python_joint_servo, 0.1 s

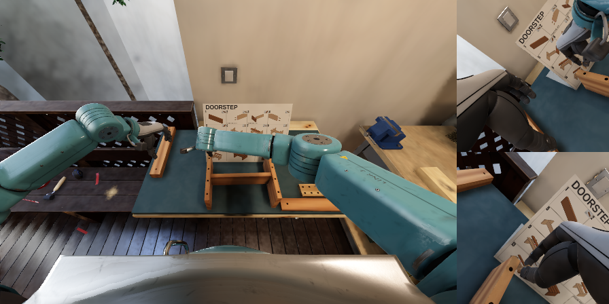R joints 66 -4 -92 65 30 -71 81, 513 76 174, 0 -1 -100, 100 1 0, 0, tips 15 37 124, 17 55 126, 6 45 63. L joints 40 56 -43 117 49 -70 30, 459 245 276, 0 0 -100, -95 32 0, 72, tips 15 -3 124, 21 -90 126, 4 -90 125. Torso joints 529. Base. Head 0 52. Camera 94 0 705, 62 0 -78, 0 -100 0
right.servo_j([1.159, -0.076, -1.609, 1.131, 0.529, -1.237, 1.415])
right.gripper.move(0.000)
right.move_thumb(0.015, 0.037, 0.124)
right.move_index(0.017, 0.055, 0.126)
right.move_middle(0.006, 0.045, 0.063)
left.servo_j([0.696, 0.969, -0.756, 2.044, 0.850, -1.221, 0.531])
left.gripper.move(0.072)
left.move_thumb(0.015, -0.003, 0.124)
left.move_index(0.021, -0.090, 0.126)
left.move_middle(0.004, -0.090, 0.125)
torso.move(0.529)
base.move(0.000, 0.000, 0.000)
head.move(-0.002, 0.899)

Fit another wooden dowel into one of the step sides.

right.servo_j([1.153, -0.103, -1.608, 1.098, 0.525, -1.231, 1.413])
right.move_thumb(0.016, 0.044, 0.121)
right.move_index(0.018, 0.047, 0.123)
left.move_thumb(0.015, -0.003, 0.125)
left.move_middle(0.004, -0.090, 0.126)
head.move(0.000, 0.897)
